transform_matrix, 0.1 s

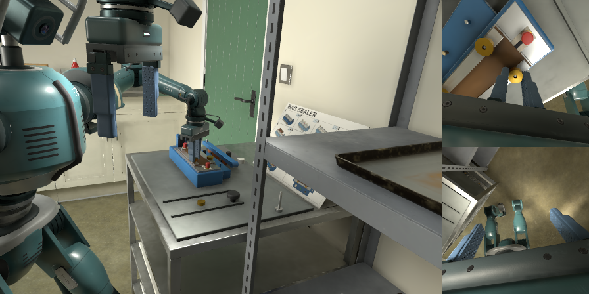R 379 -173 383, 0 0 -100, 0 -100 0, 110. L 296 435 102, -1 1 -100, -30 -95 0, 22. Base. Camera 577 -549 481, -18 93 -31, 98 21 5
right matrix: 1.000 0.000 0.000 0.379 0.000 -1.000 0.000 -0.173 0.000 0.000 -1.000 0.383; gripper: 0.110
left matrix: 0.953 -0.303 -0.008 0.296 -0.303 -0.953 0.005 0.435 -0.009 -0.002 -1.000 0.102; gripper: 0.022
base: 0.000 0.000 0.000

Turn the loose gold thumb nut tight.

left matrix: 0.705 -0.709 -0.012 0.295 -0.709 -0.705 0.003 0.435 -0.010 0.006 -1.000 0.102; gripper: 0.000
